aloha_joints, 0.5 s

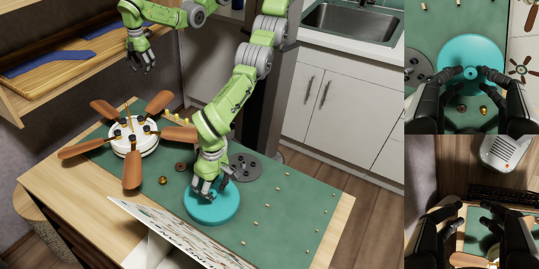R joints -6 -23 82 59 105 164 -5, 462 -155 138, 0 0 -100, -45 89 0, 31, tips 18 -24 146, 18 23 146, -18 23 146, -18 -23 146. L joints 29 32 41 24 139 120 -59, 581 471 83, 0 0 -100, 98 18 0, 31, tips 19 23 146, 18 -23 147, -18 -23 147, -18 23 146. Torso joints 743. Base. Camera 888 878 786, -41 -59 -69, -81 59 -3
[0.502, 0.555, 0.722, 0.424, 2.430, 2.094, -1.032, 0.24, 0.019, 0.023, 0.146, 0.018, -0.023, 0.147, -0.018, -0.023, 0.147, -0.018, 0.023, 0.146, -0.110, -0.403, 1.434, 1.029, 1.841, 2.867, -0.088, 0.25, 0.018, -0.024, 0.146, 0.018, 0.023, 0.146, -0.018, 0.023, 0.146, -0.018, -0.023, 0.146, 0.743, 0.000, 0.000, 0.000]

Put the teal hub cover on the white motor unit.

[0.498, 0.560, 0.667, 0.433, 2.453, 2.045, -0.992, 0.25, 0.019, 0.024, 0.147, 0.018, -0.023, 0.147, -0.018, -0.023, 0.147, -0.018, 0.023, 0.146, -0.110, -0.403, 1.434, 1.029, 1.841, 2.867, -0.088, 0.25, 0.018, -0.024, 0.146, 0.018, 0.023, 0.146, -0.018, 0.023, 0.146, -0.018, -0.023, 0.146, 0.743, 0.000, 0.000, 0.000]
